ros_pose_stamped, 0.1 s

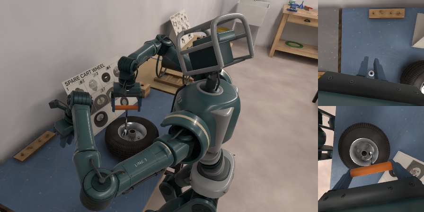R 354 55 209, -1 0 -100, 84 54 0, 100. L 445 335 192, 32 9 -94, -16 -98 -14, 17. Base. Camera -83 836 844, 29 -78 -56, -91 -40 10
right_pose: {position: {x: 0.3542, y: 0.0550, z: 0.2095}, orientation: {x: -0.480, y: -0.877, z: 0.000, w: 0.004}}
right_gripper: {position: 0.0996}
left_pose: {position: {x: 0.4454, y: 0.3347, z: 0.1916}, orientation: {x: -0.982, y: 0.089, z: -0.157, w: 0.059}}
left_gripper: {position: 0.0171}
base: {forward: 0.0000, left: 0.0000, turn_left: 0.000}

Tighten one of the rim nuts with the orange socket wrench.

right_pose: {position: {x: 0.3543, y: 0.0541, z: 0.2095}, orientation: {x: -0.697, y: -0.717, z: 0.002, w: 0.000}}
right_gripper: {position: 0.0897}
left_pose: {position: {x: 0.4453, y: 0.3347, z: 0.1917}, orientation: {x: -0.982, y: 0.089, z: -0.157, w: 0.059}}
base: {forward: 0.0000, left: 0.0001, turn_left: 0.000}
